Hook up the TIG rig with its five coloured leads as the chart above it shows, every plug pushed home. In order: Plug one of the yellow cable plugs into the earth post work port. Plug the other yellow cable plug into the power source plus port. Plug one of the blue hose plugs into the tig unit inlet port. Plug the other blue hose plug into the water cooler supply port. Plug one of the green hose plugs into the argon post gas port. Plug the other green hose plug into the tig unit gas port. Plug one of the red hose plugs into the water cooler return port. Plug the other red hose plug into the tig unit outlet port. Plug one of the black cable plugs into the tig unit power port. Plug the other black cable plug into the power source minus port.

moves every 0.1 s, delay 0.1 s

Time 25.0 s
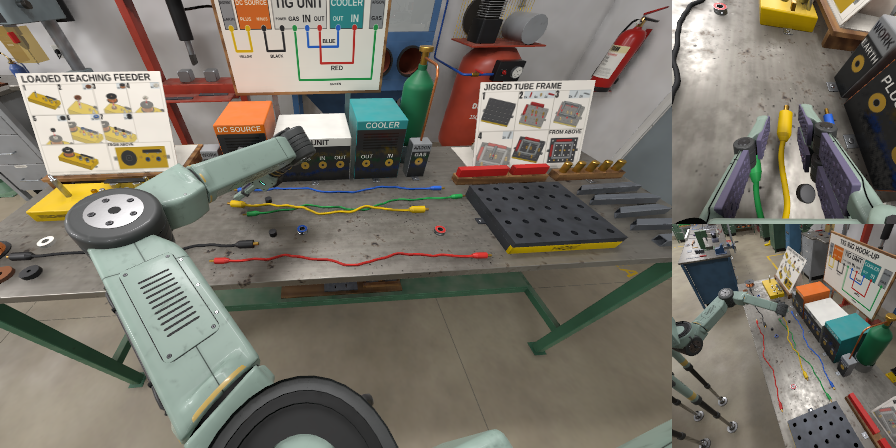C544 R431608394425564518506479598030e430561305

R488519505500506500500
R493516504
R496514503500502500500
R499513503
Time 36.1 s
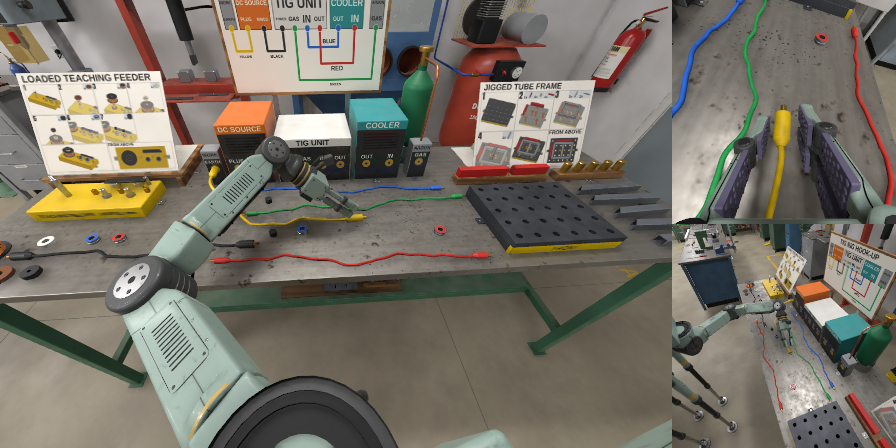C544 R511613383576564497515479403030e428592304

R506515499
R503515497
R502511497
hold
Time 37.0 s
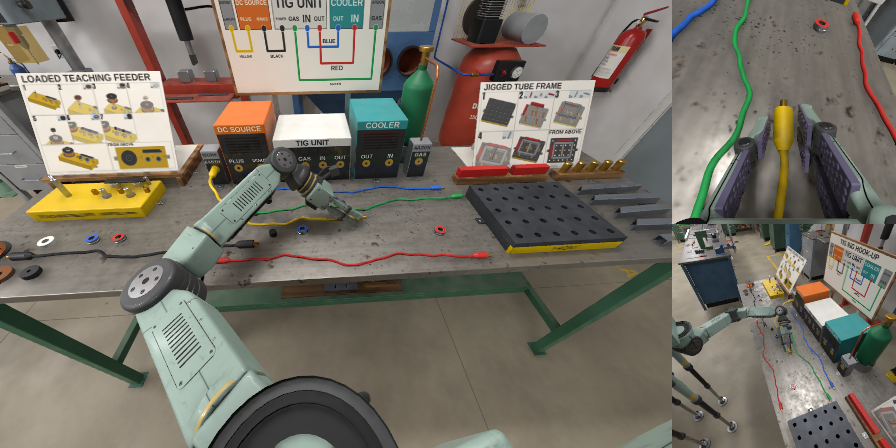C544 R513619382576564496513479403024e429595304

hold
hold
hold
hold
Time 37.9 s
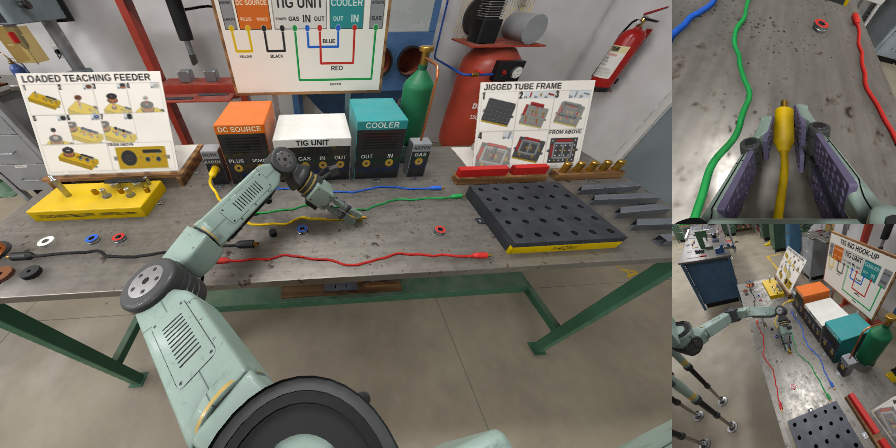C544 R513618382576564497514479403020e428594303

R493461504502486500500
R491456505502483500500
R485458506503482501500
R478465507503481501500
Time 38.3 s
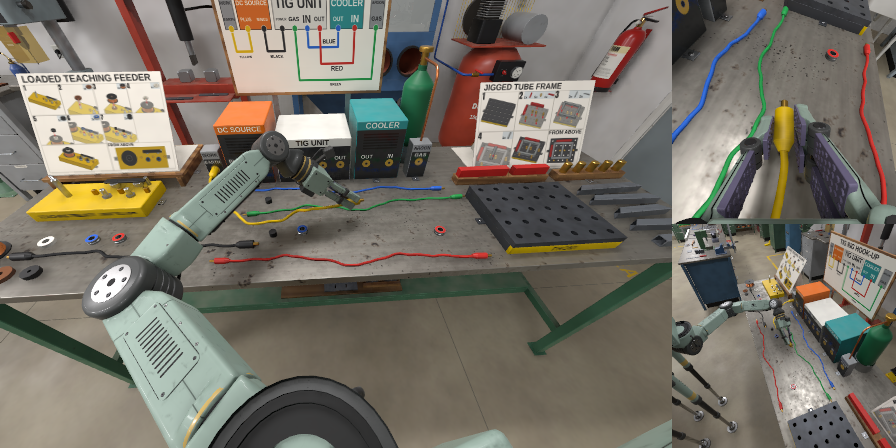C544 R509601385574565517536483408020e422584297

R470475508502481501500
R463483509502481501500
R456490510502481501500
R451497511502481501500
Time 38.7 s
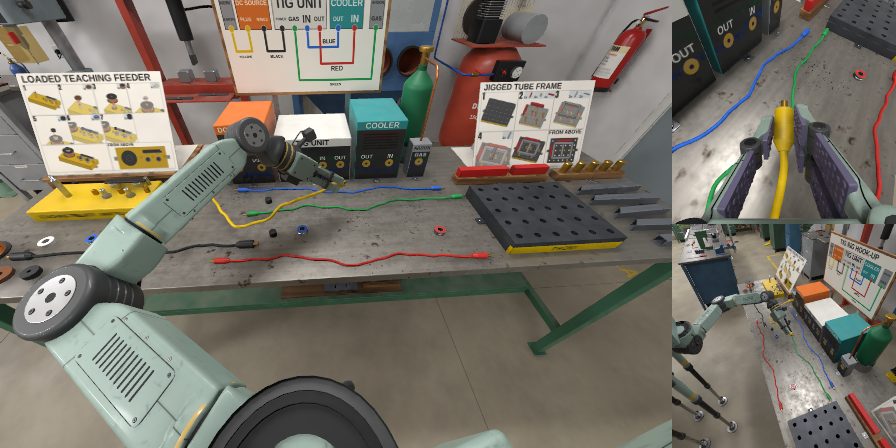C544 R494593388565565538560486421020e416577286

R448501511502481502500
R448501511502481502500
R450500511502481503500
R450501511502481503500
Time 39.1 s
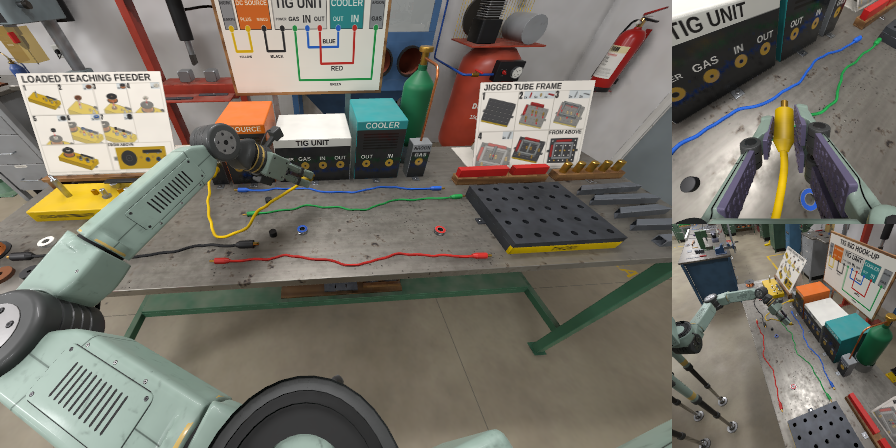C544 R473594393551565556579490440020e411574276

R449502511501481503500
R449501511501481503500
R448501512501480503500
R450501512501480503500
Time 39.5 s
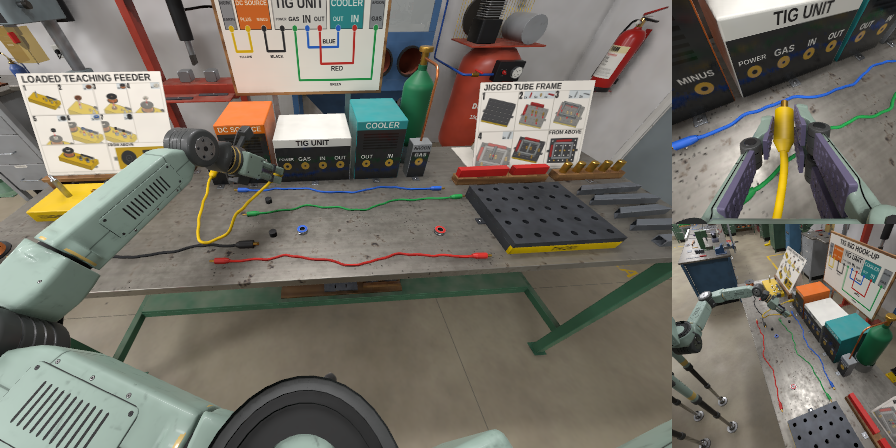C544 R452594397531566568593494464020e410569269

R449501512501480503500
R451501512501481503500
R454506514501482503500
R460511518500484503500
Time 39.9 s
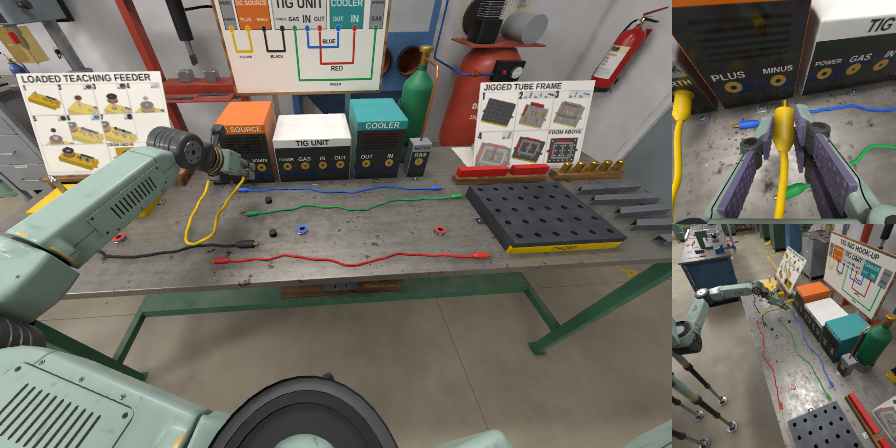C544 R431595403509566575600497491020e410563268

R470517522500487502500
R481521523500490502500
R489521520500493501500
R494518516500495501500
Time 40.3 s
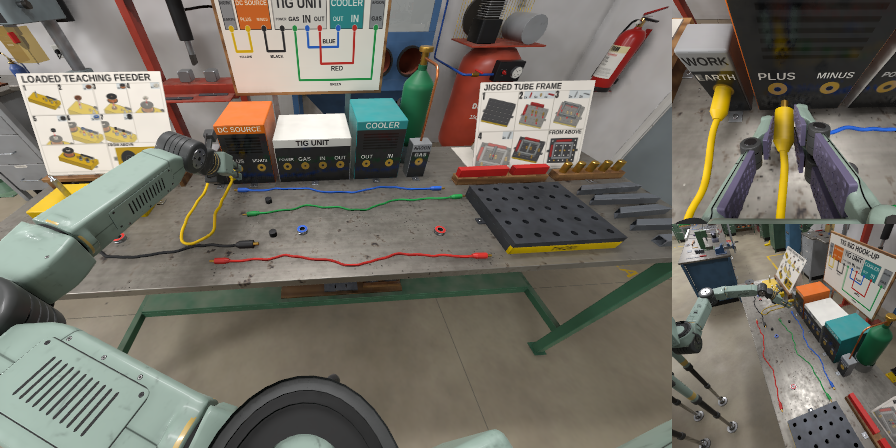C544 R421603412496566575600499506020e413564276

R498511509
R501504503
hold
hold
R499500504
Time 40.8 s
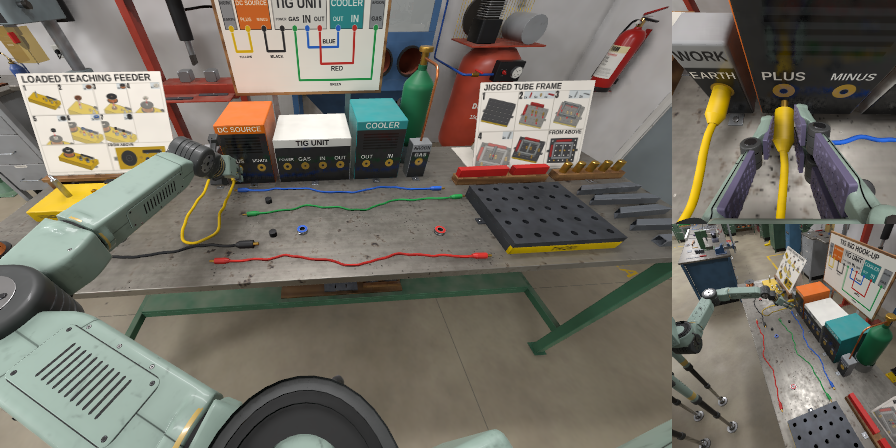C544 R421606414494566575600500508020e413565278

R499499508500499500500
R499499508
R500500506
R499500505
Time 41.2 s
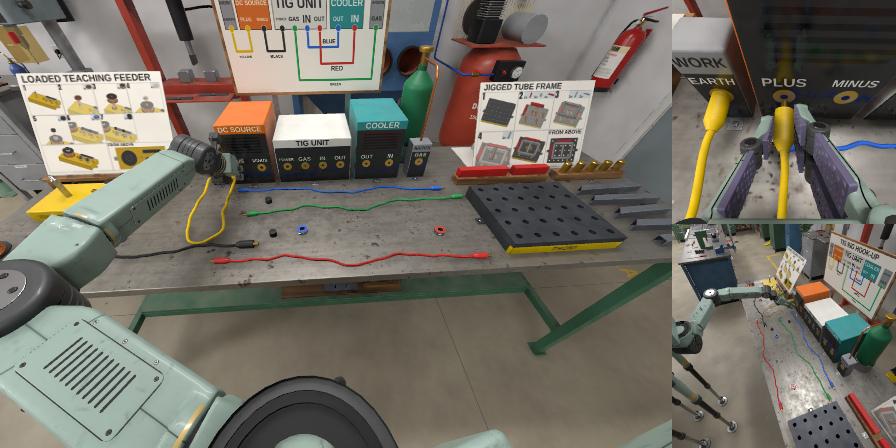C544 R420606417493566575600500509020e414565281

R500500505
R500500505
R500500505
hold
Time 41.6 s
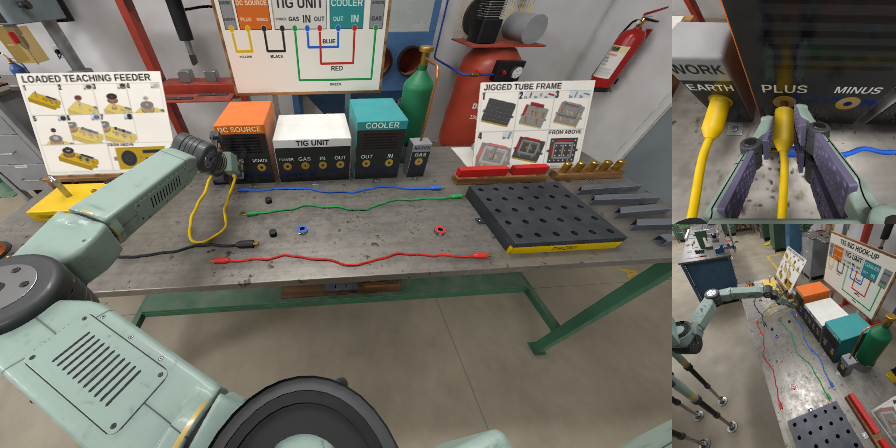C544 R420606419493566575600500509020e415566283

hold
hold
R500500505
R499501508
R498501509
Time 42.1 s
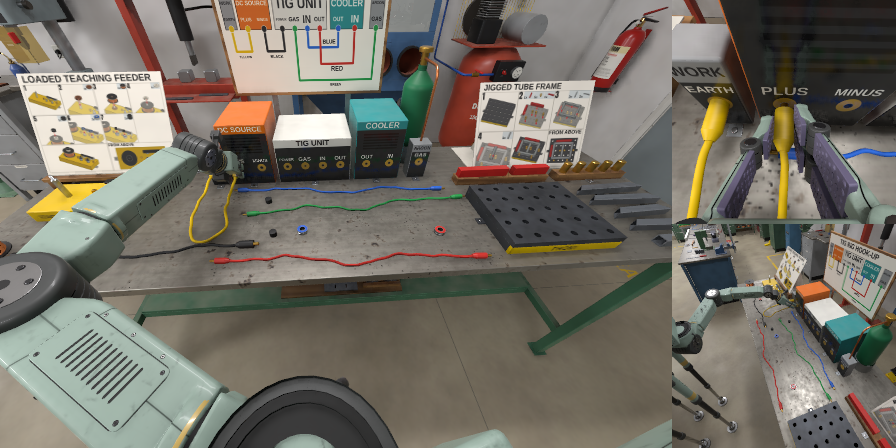C544 R420606420493566575600500509020e416566284

R498501510
R497501511
R497501511501499501500
R497501509
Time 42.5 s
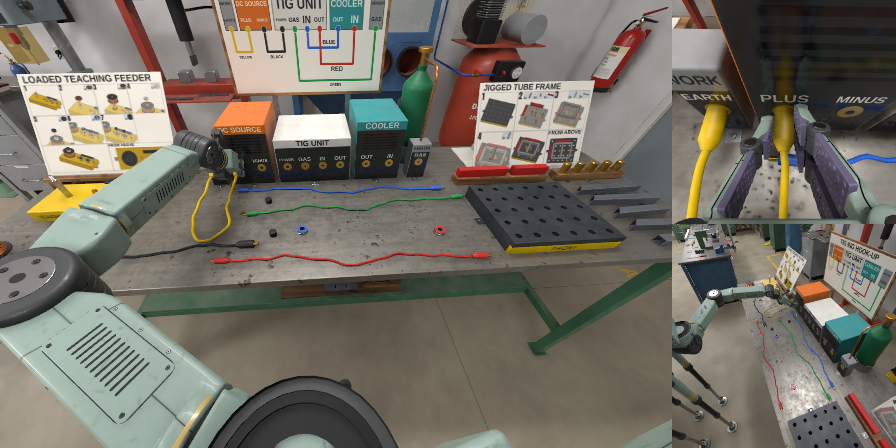C544 R420606422494567574600499509020e417566287

R498501508
R499501505
R500500501
R500500499
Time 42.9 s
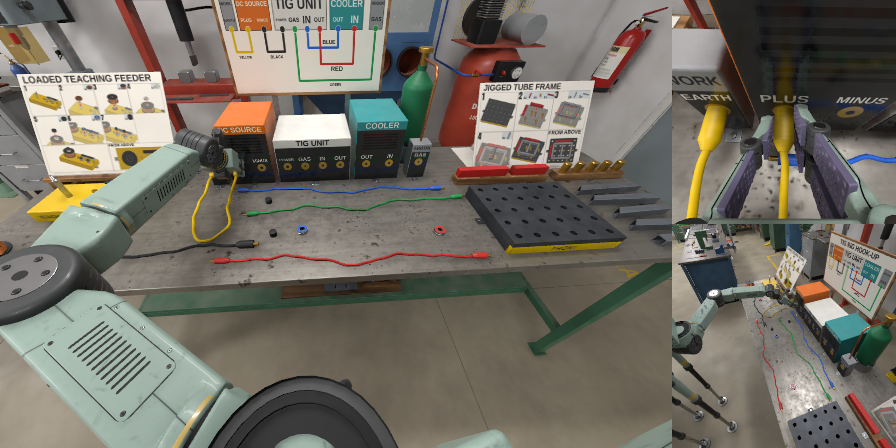C544 R420606421493567574600500509020e416566286

R500499498
R500499498
hold
hold
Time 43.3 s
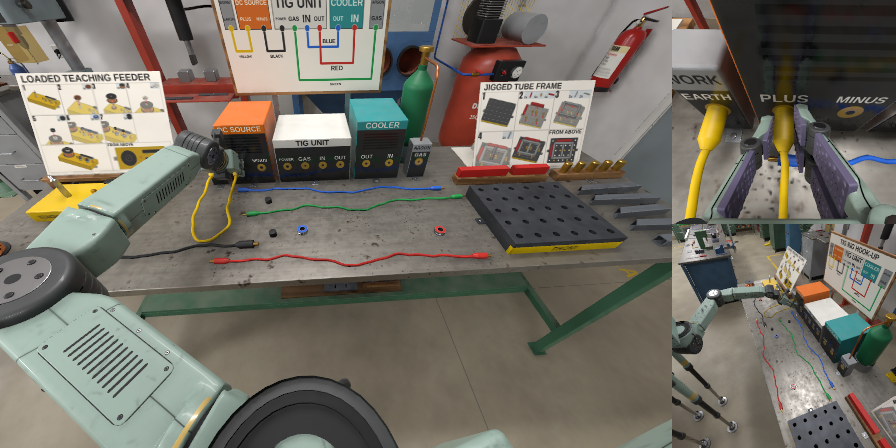C544 R420606421493566575600500510020e416566285

R500499498500500500510
R500499498500500500509
hold
hold
hold
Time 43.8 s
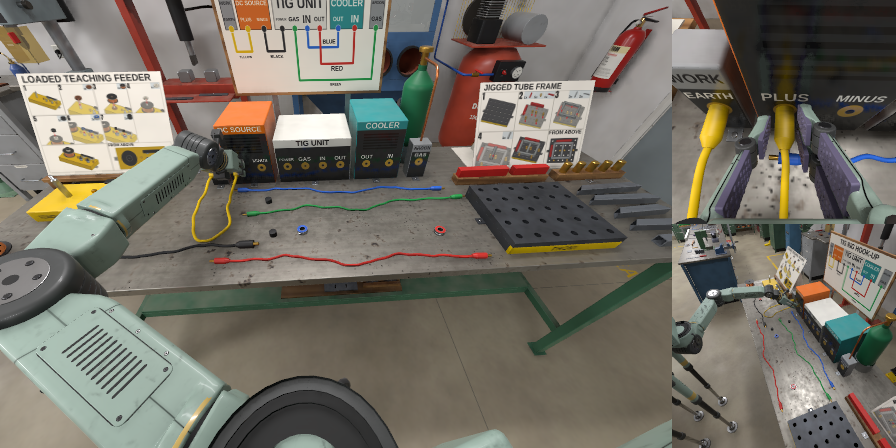C544 R420605421493566575600500510030e416566285

hold
R501495496500499500500
R501485490500498499500
R504476485500494499500
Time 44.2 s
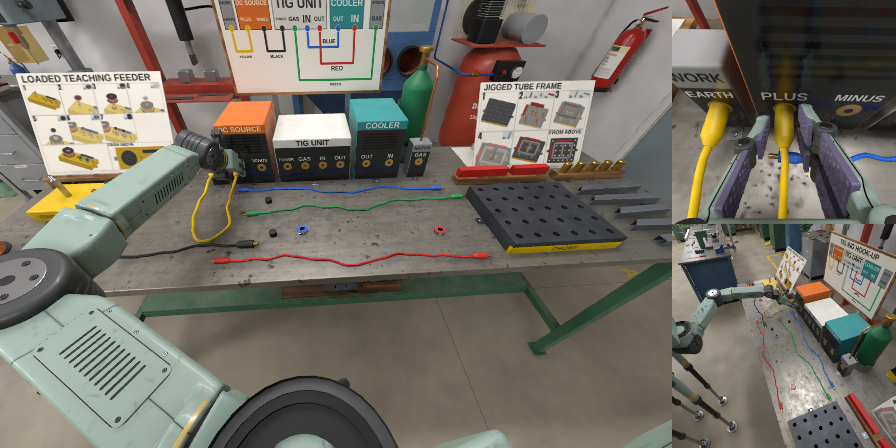C544 R420603419492566575599500511030e416564283

R508474482500488498500
R512479484499483497500
R513486487499481496500
R514491490500480496500
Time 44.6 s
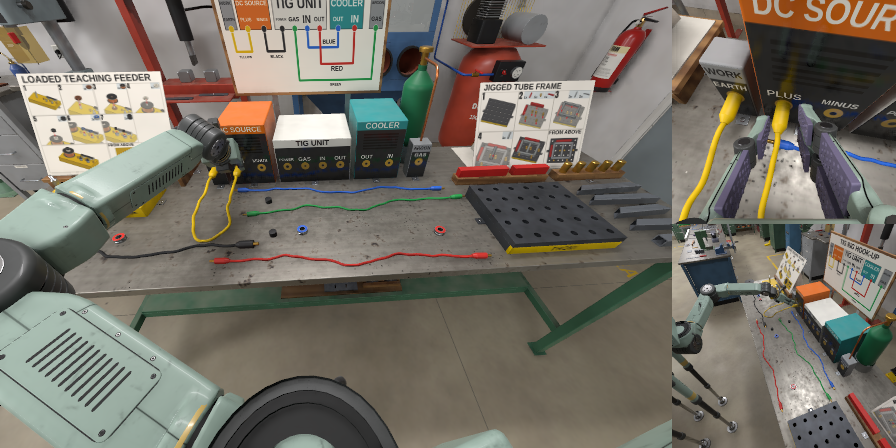C544 R424594412479567571595496532030e417554280

R514495491501481497500
R515496492501481497500e508496513
R514498493500480496500e508502517
R514499495501480496500
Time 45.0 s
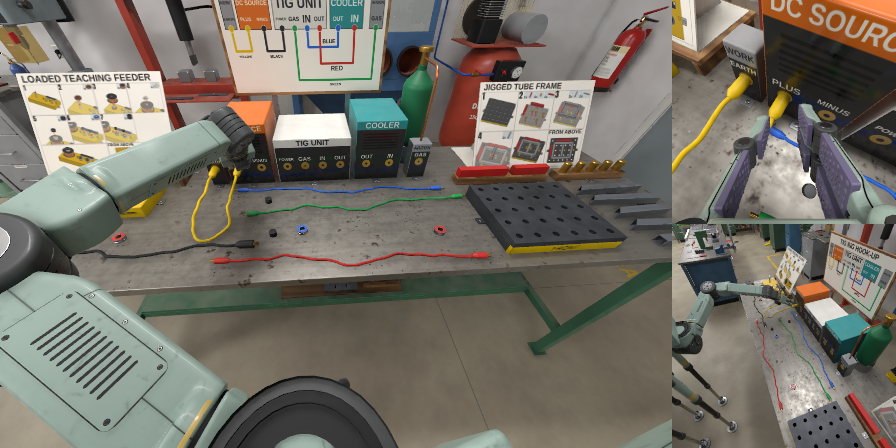C544 R430592409463567564582491556030e420551285

R514501496501480497500
R514502497501481497500
R513503498502481497500
R513505499502480497500
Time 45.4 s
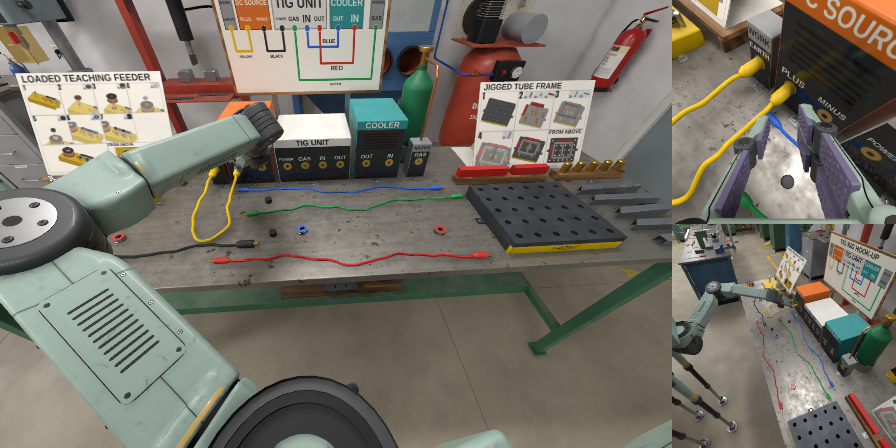C544 R436593407450568554563486577030e426549294

R513507501502480498500
R512509502502481498500
R511511504502481498500
R509513505503481498500
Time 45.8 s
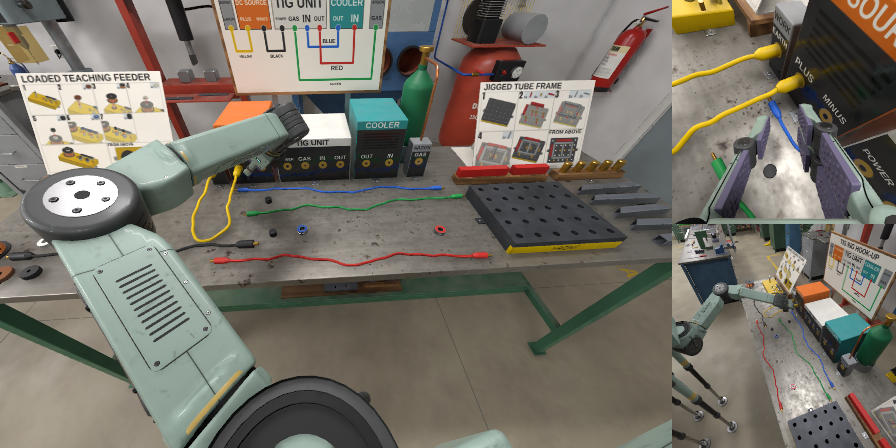C544 R441596408439568540538481590030e434551305

R508516507503480498500
R502521510503480499500
R496526513503481499500e527515528
R492526513503484499500e523514522
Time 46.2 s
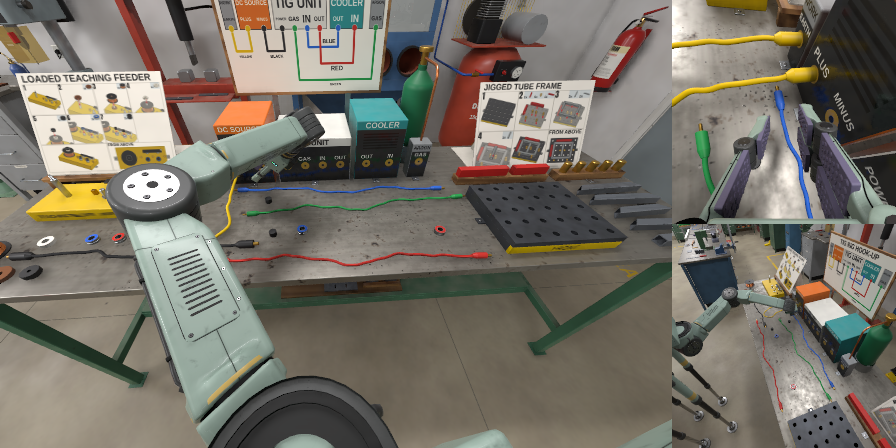C544 R442605412431568524511477597030e444557316

R491521511502488500500
R493514508501493500500
R497506504501497500500
hold
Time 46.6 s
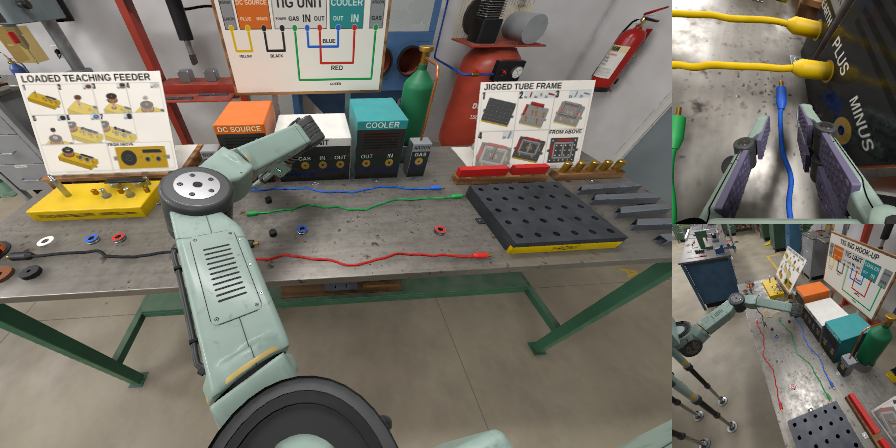C544 R439611416429568517498475597030e450561321

hold
hold
R491505500500500500494
R482509500
